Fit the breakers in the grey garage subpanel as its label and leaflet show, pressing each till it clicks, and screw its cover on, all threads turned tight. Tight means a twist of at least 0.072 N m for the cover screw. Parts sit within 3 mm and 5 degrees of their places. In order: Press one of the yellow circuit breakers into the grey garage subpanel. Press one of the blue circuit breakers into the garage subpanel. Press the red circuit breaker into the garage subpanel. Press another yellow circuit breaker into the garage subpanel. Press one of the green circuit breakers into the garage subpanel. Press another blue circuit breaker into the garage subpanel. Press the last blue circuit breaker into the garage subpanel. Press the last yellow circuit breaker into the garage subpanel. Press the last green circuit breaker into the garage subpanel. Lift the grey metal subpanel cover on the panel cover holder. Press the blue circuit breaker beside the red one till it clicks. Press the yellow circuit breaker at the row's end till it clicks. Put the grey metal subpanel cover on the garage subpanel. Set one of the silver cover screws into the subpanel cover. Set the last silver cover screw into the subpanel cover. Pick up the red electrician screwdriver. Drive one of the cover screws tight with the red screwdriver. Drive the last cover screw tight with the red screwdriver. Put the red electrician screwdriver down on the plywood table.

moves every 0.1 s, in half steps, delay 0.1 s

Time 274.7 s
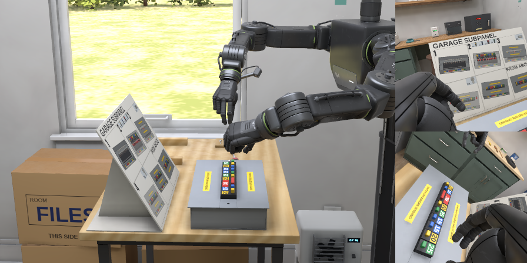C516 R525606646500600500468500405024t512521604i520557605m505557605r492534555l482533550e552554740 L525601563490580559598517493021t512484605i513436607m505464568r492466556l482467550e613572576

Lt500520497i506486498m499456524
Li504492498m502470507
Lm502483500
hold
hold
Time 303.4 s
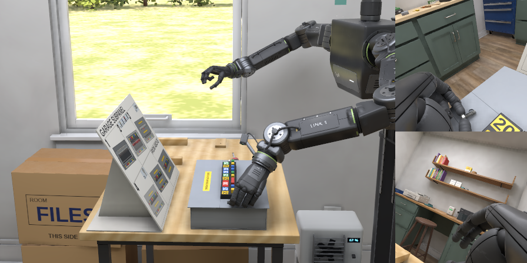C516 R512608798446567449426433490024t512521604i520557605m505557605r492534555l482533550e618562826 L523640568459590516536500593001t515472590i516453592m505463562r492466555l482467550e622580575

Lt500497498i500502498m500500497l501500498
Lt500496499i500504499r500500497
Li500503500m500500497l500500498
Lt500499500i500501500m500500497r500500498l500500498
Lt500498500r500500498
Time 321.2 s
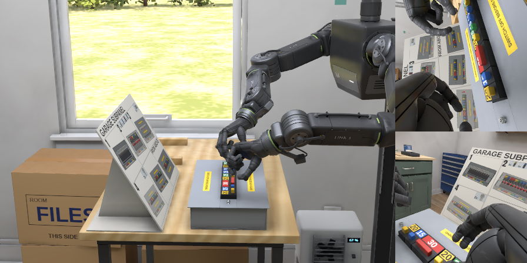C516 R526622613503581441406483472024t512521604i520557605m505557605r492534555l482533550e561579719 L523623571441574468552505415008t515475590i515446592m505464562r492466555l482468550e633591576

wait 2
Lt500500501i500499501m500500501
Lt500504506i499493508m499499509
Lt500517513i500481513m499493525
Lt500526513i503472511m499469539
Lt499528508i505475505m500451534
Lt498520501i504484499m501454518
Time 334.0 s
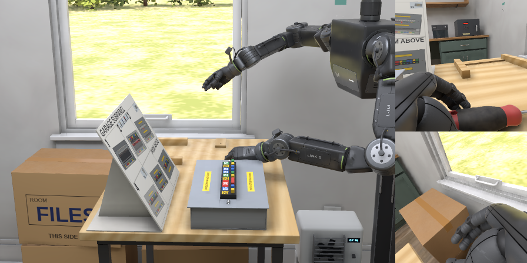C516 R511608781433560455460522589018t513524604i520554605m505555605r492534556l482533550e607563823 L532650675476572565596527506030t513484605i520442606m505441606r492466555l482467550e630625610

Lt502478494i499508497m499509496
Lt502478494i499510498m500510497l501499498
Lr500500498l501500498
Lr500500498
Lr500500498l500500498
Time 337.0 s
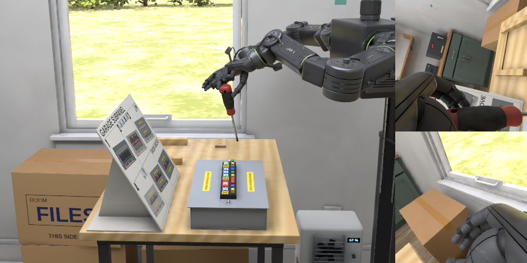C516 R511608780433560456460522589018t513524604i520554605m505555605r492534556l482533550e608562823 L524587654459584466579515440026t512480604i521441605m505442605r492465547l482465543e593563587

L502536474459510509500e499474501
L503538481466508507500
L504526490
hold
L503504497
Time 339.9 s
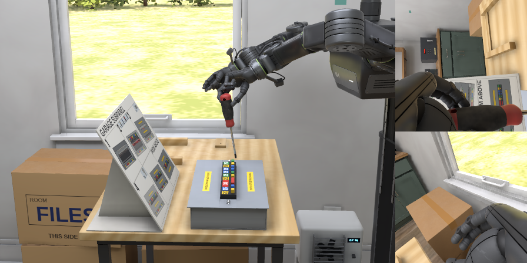C516 R512608775438561450450518585018t513524604i520554605m505555605r492534556l482533550e608562823 L524593650453573451576504435026t513480604i521441605m505442605r492465547l482465543e593536592

R517504437512452511500
R517504434512452511500
R517504434513452509500
R516504431513452509500
R515504433513450509500
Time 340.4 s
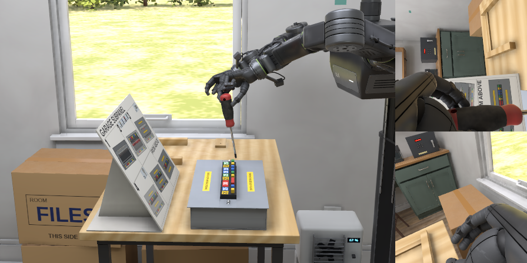C516 R515609762452562438425507565018t513524604i520554605m505555605r492534556l482533550e607563823 L524593650453573451576504435026t513480604i521441605m505442605r492465547l482465543e593536592

R515504433513450509500
R515504433513450509500
R515502433512450511500
R515502433512452511500e476508491
R516502431512452511500
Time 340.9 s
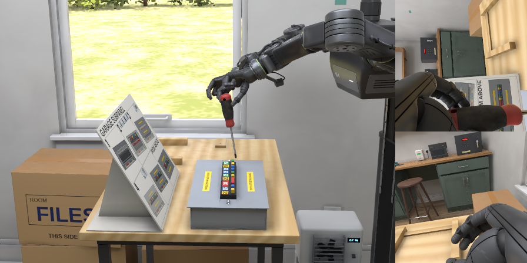C516 R518610749470565430407497537018t513524604i520554605m505555605r492534556l482533550e605565822 L524593650453573451576504435026t513480604i521441605m505442605r492465547l482465543e593536592

R516504431513452509500
R515504430513450509500
R515504430513450509500
R515502430513450509500
R515502430513452509500
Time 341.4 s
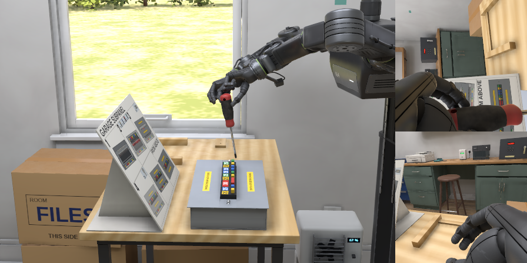C516 R521612735490571430401489504018t513524604i520554605m505555605r492534556l482533550e598567819 L524593650453573451576504435026t513480604i521441605m505442605r492465547l482465543e593536592

R515502430512452511500
R515504430512452511500
R516506423512450511500 Li498509498m499510496r500499500
R516510411515452511500e427488455
R516518393513458509500
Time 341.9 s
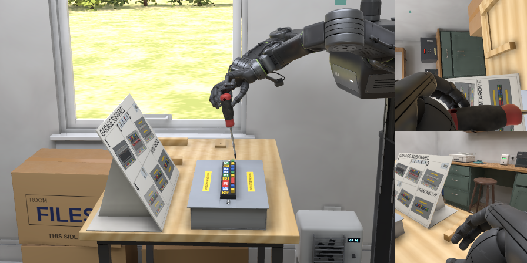C516 R524613721507576436406484471018t513524604i520554605m505555605r492534556l482533550e587567814 L524593650453573451576504435026t513480604i520441605m505442605r492464547l482465543e593536592

R517526375512466508500
R517536365510476507500
R516542360506488505500
R513546363503498503500
R511546369500506503500
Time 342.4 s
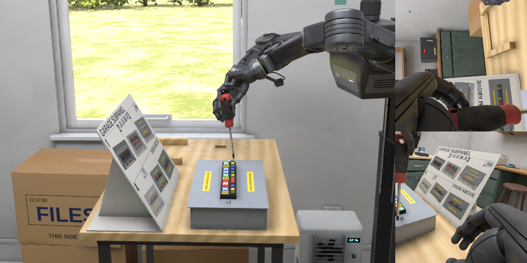C516 R527621696514581443413483455018t513524604i520554605m505555605r492534556l482533550e572575798 L524593650453573451576504435026t513480604i520440605m504442604r492464547l482465543e593535592

R509540389499510501500
R507530412499510501500
R504518445
hold
hold
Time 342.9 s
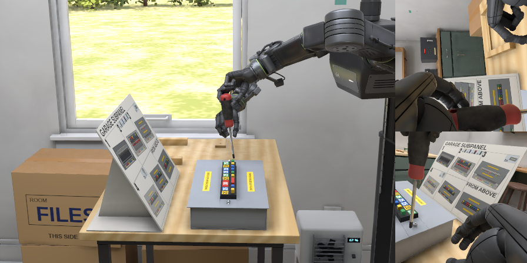C516 R527627679512581442411483458018t513524604i520554605m505555605r492534556l482533550e567587786 L524593649453573451576504435026t513480604i520440605m504442604r492464547l482465543e593535592

hold
hold
hold
Lt501479494i499510498m500509497
hold
R503500503
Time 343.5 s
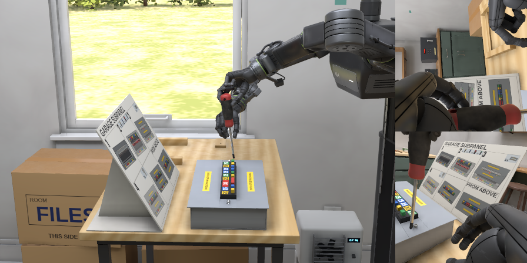C516 R527627679511581442411483459018t513524604i520554605m505555605r492534556l482533550e567588785 L524593650453573451576504435026t513480604i520440605m504442605r492464547l482465543e593535592

hold
hold
R501498501
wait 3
L497496497
L491496495
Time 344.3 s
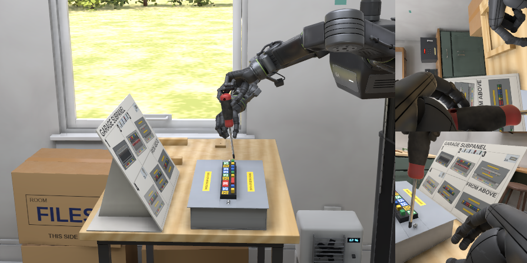C516 R527627679511581442411483459018t513524604i520554605m505555605r492534556l482533550e568588785 L524593650453573451576504435026t512480604i520440605m504442605r492464547l482465543e593535592

L485496492
L485498492t500480494
L487500494
L490500493
hold
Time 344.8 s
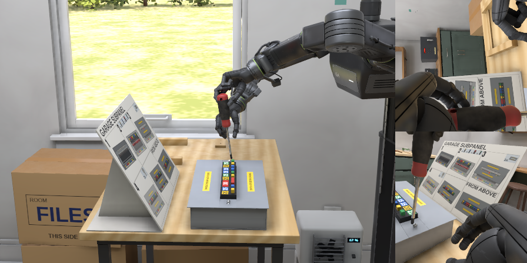C516 R527627679511581442411483459018t513524604i520554605m505555605r492534556l482533550e568588785 L521593648453573451576504435026t511480604i520441605m504442605r492464547l482465543e593536592

hold
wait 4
L503498503
hold
hold
L500498506
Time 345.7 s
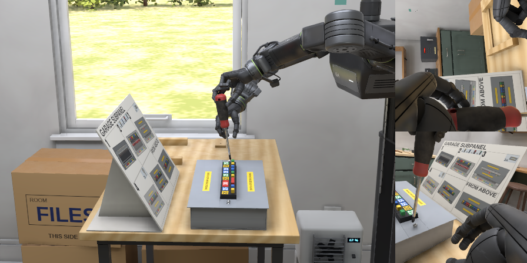C516 R527627679511581442411483459018t513524604i520554605m505555605r492534556l482533550e568588786 L520593648453573451576504435026t511480604i520441605m504442605r492464547l482465543e593536592

L499498507t503480494
L498500509
L499502507
hold
L503504503
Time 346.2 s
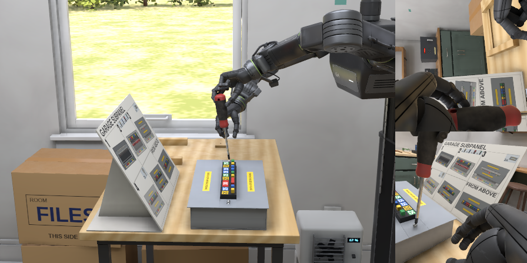C516 R527627679511581442411483459018t513524604i520554605m505555605r492534556l482533550e568588785 L520593649453573451576504435026t512480604i520441605m504442605r492464547l482465543e592536592

L501504501
L501506501
hold
L503506500
hold
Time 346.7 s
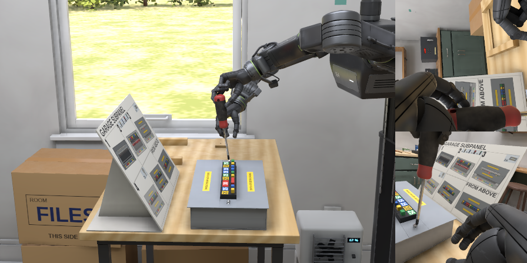C516 R527627679511581442411483459018t513524604i520554605m505555605r492534556l482533550e568588785 L520594649453573451576505435026t511480604i520441605m504442605r492464547l482465543e592537593

hold
L504500498
L504496498
hold
L504494498
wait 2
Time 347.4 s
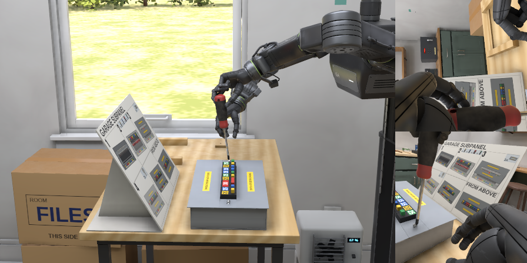C516 R527627679511581442411483459018t513524604i520554605m505555605r492534556l482533550e567588785 L520593649453573451576505435026t512480604i520441605m504442605r492464547l482465543e592536592

hold
hold
L503498500
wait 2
L504498498
hold
L504500498
L504500498
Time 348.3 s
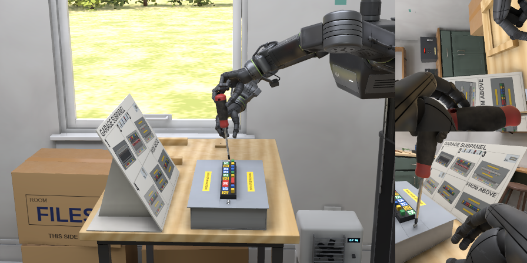C516 R527627679511581442411483459018t513524604i520554605m505555605r492534556l482533550e568588786 L520593649453573451576504435026t512480604i520441605m504442605r492464547l482465543e592536592

L504502498
L503502500e499494504
Re496494499 L503504500e497498503
L501506501e496500504
hold
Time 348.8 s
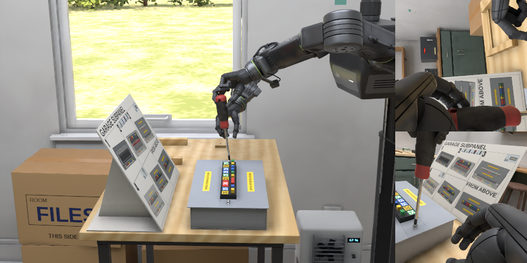C516 R527627679511581442411483459018t513524604i520554605m505555605r492534556l482533550e567587786 L520594649453573451576505435026t512480604i520441605m504442605r492464547l482465543e592536592

hold
hold
hold
L522500493506502487500
L538498488513504474500
L538498485529514459500
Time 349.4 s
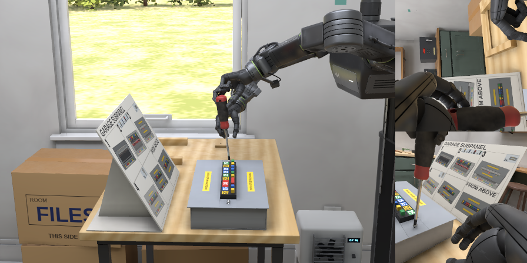C516 R527627679511580442411483459018t513524604i520554605m505555605r492534556l482533550e567587786 L521594648454575452575504434026t512480604i520440606m504442604r492464547l482465543e593536592

L525502485543522447500
L508504485556530435500t498479493
L495506485563532428500m502507500
L485504487566534425500
L483500492564534426500
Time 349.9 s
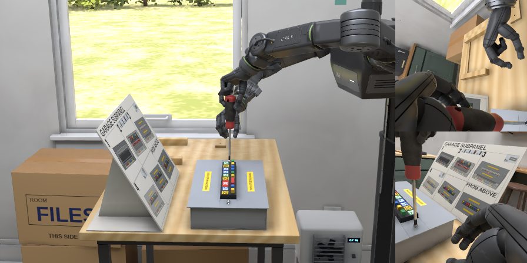C516 R528627679511581442411482459018t513524604i520554605m505555605r492534556l482533550e567587785 L526594646484597482564496423026t510480604i520442605m504441604r492464547l482465543e600535586

L489498498555532434500m501511497
L496500502541530448500
L502500504520536478500
L506498505502546507500t505481494i499506498
L510498507493560529500e484508512
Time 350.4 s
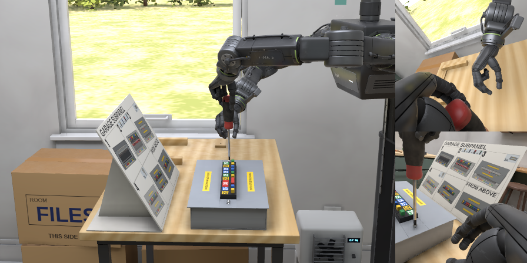C516 R527627679511581442411483459018t513524604i520554605m505555605r492534556l482533550e567587786 L525594646517598508542500409025t509479604i520443605m506440605r492464547l482465543e592547589

L510498507490568537500e489506509
L507498504492556530500
hold
hold
Lt504480494i498510498m499512496
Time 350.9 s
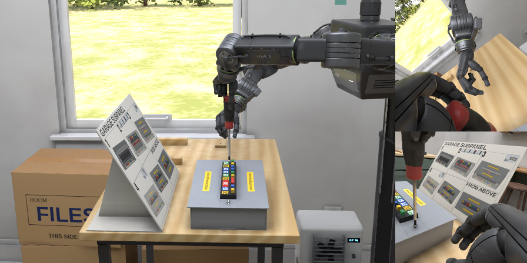C516 R527627679511581442411483459018t513524604i520554605m505555605r492534556l482533550e567587786 L525594647500600500511500401026t511479604i521441605m506440605r492464547l482465543e591547590

hold
hold
L503488503
L502478504500494500500
L500474503500462500500
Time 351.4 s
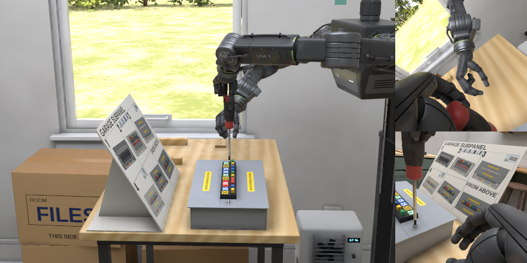C516 R527627679511581442411483459018t513524604i520554605m505555605r492534556l482533550e567587786 L525593647500600500511500401026t512480604i520441606m505441605r492464547l482465543e591547590

L500480503500426500500e534466477
L500486503500398500500e545452474
L502490504501384501500e543438482
L500492506501378501500e534424498
L499494507503378503500e519416517
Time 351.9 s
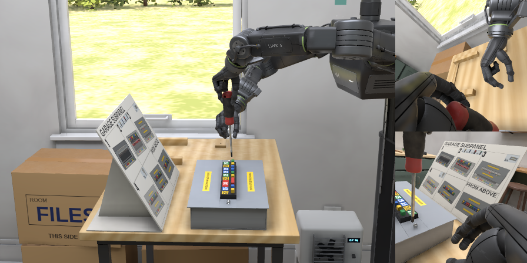C516 R527627679511581442411483459018t513524604i520554605m505555605r492534556l482533550e567587786 L525591647501600499567498426026t512480604i520441606m505441605r492464547l482465543e599538586

L499494507503378503500e503432527
L499494507501376501500
L497494506500376503500
L496494504499374504500
L496494504497374503500
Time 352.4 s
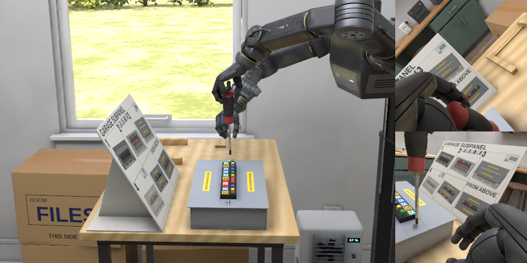C516 R527627679511581442411483459018t513524604i520554605m505555605r492534556l482533550e567587786 L524591648502600501600498491026t512480604i520441606m505441605r492464547l482465543e598528591

L496494504497380503500e445460590
L499496504497412503500
L500496503497448503500
hold
hold
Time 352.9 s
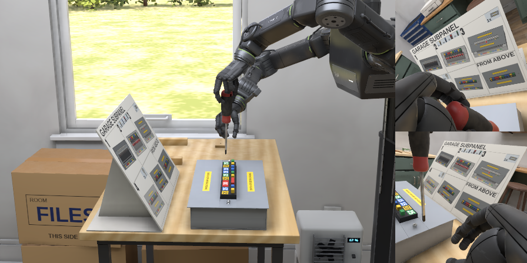C516 R527627679511580442411483459018t513524604i520554605m505555605r492534556l482533550e567587786 L523590649500600501585500552026t512480604i520441606m505441605r492464547l482465543e590521605

hold
hold
hold
L508502494
L513506485
L517506481
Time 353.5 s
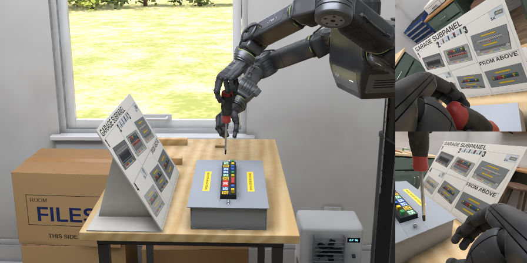C516 R527627679511581442411483459018t513524604i520554605m505555605r492534556l482533550e567587786 L524590648500600500585500553026t512480604i520441606m505441605r492464547l482465543e590521605

L517506481
L515504484
L511504488
L507504493
L504504496
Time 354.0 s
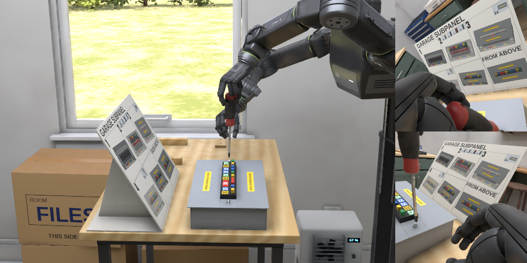C516 R527627679511581442411483459018t513524604i520554605m505555605r492534556l482533550e567587786 L526592645500600500585500553026t512480604i520441606m505441605r492464547l482465543e592521601

L503504497
L503506497
L503506497
L503506500
L503506500
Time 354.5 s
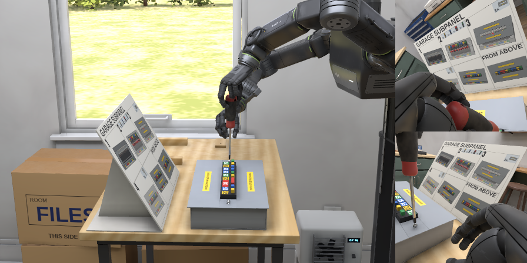C516 R527627679511581442411483459018t513524604i520554605m505555605r492534556l482533550e567587786 L526593644500600500585500553026t512480604i520441606m505441605r492464547l482465543e592522601

L501506501
L501504501499502499500
L500502503499510499500
L499500501499548501500
L494498500500592503500
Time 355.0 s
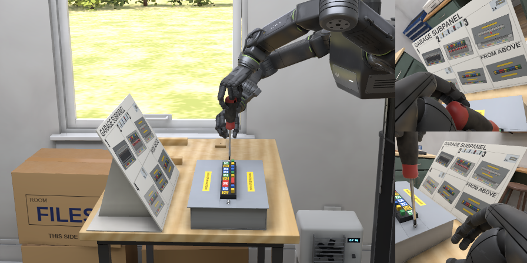C516 R527627679511581442411483459018t513524604i520554605m505555605r492534556l482533550e567587786 L526594644500600500588500547026t512480604i520441606m505441605r492464547l482465543e592523600

L491498498500628503500
L490498496500644503500
L492496500502644504500
L492496503503640506500
L493496507504636504500
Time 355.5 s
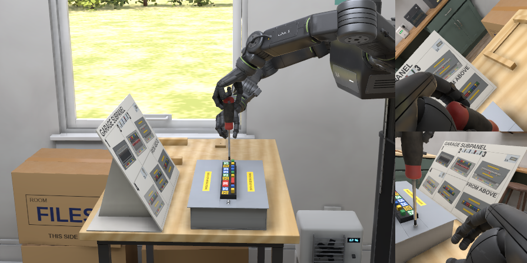C516 R527627679511581442411483459018t513524604i520554605m505555605r492534556l482533550e567587786 L524594645501600499592499461026t513480604i520441606m505441605r492464547l482465543e600532587

L492498509504640504500e471582493
L495498512504646501500e450580517
L498498511503652500500e427570545
L499498513504634498500e422554559
L501498511504592498500e446530548
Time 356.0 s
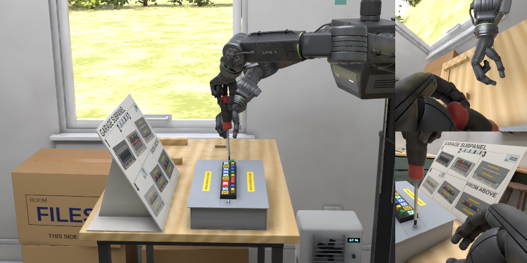C516 R527627679511581442411483459018t513524604i520554605m505555605r492534556l482533550e567587786 L523594646500600498522498402026t513480604i520441606m505441605r492464547l482465543e591546590

L503498508e467516530
hold
L504498501500506500500
hold
hold
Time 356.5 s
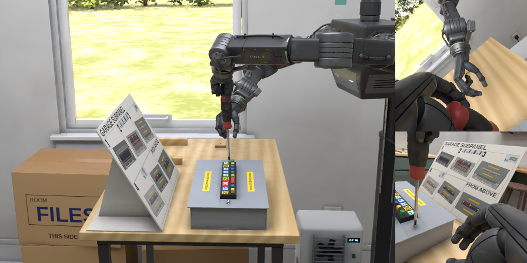C516 R527627679511581442411483459018t513524604i520554605m505555605r492534556l482533550e567587786 L523594647501600500501500400026t513480604i520441606m505441605r492464547l482465543e588548594

hold
L504500501
L504502501
hold
L503502500
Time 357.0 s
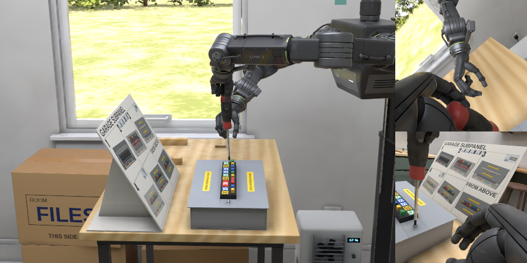C516 R527627679511581442411483459018t513524604i520554605m505555605r492534556l482533550e567587786 L523594647500600500500500400026t513480604i520441606m505441605r492464547l482465543e588548594

hold
Lt501481494
hold
hold
hold
hold
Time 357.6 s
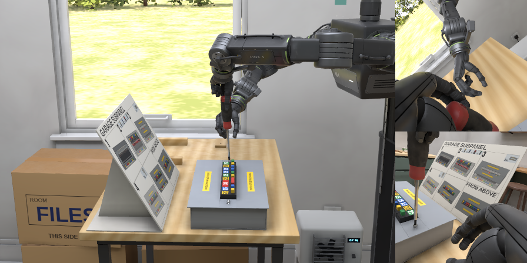C516 R527627679511581442411483459018t513524604i520554605m505555605r492534556l482533550e567587786 L523594647500600500500500400026t512480604i520441606m505441605r492464547l482465543e588548594

L503498500500494500500
L503494500500486500500
L501494499500472500500
L503494497501456501500
L504494496501426501500e542474465
L505494494503396503500
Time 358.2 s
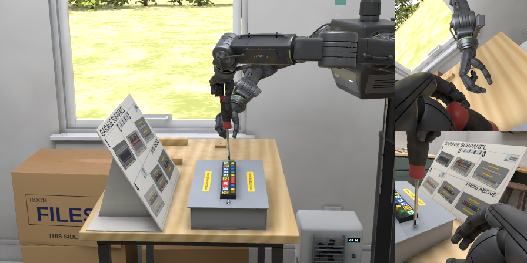C516 R527627679511581442411483459018t513524604i520554605m505555605r492534556l482533550e567587786 L523594646501600500522499402026t512480604i520441606m505441605r492464547l482465543e591546590

L507494493503374503500
L508494491503364503500e550418486
L508494494503364503500e533422503
L510494495502366504500
L510496498502366504500
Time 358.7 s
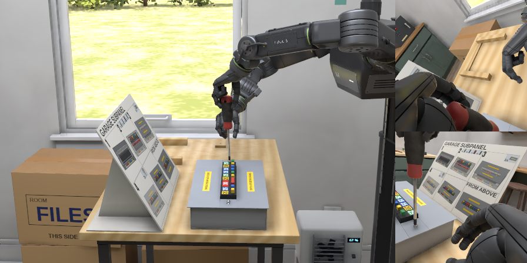C516 R527627679511581442411483459018t513524604i520554605m505555605r492534556l482533550e567587786 L524594644501600500589499455026t512480604i520441606m505441605r492464547l482465543e600533587

L511496499499364504500
L510496501499360504500e452456567
L511496502499362501500e439460582
L509500502497396500500
L506504503497444500500
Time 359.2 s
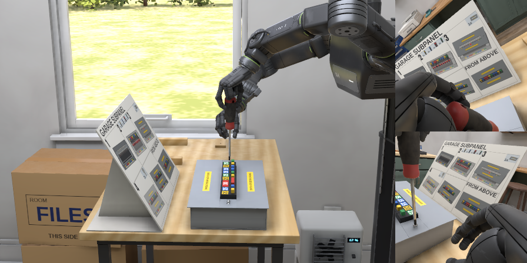C516 R527627679511581442411483459018t513524604i520554605m505555605r492534556l482533550e567587785 L526594644501600501591499541026t512480604i520441606m505441605r492464547l482465543e593524598

L500506500496514502500
L496504496497576503500e532524453
L493502496499620504500e549550425
L490502496500644503500e551562422
L490500499502648504500t504480495i499509498
